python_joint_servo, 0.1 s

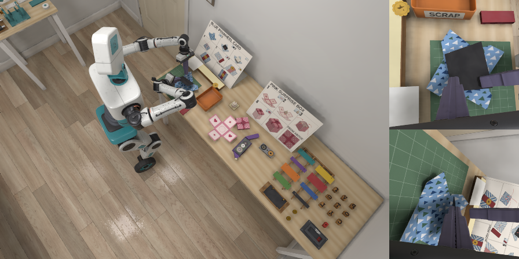R joints 101 12 -121 125 -154 73 24, 464 35 73, 73 29 -61, 57 22 79, 0. L joints 68 15 -50 71 73 -103 -25, 537 51 85, -9 -31 -95, -94 -29 18, 0. Torso joints 310. Base. Camera -11 -877 1634, 22 30 -93, 86 -50 4
right.servo_j([1.765, 0.215, -2.106, 2.185, -2.680, 1.267, 0.420])
right.gripper.move(0.000)
left.servo_j([1.183, 0.259, -0.869, 1.235, 1.281, -1.795, -0.437])
left.gripper.move(0.000)
torso.move(0.310)
base.move(0.000, 0.000, 0.000)

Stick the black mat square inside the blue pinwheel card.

right.servo_j([1.764, 0.206, -2.105, 2.177, -2.669, 1.269, 0.414])
left.servo_j([1.237, 0.129, -0.929, 1.133, 1.222, -1.812, -0.325])
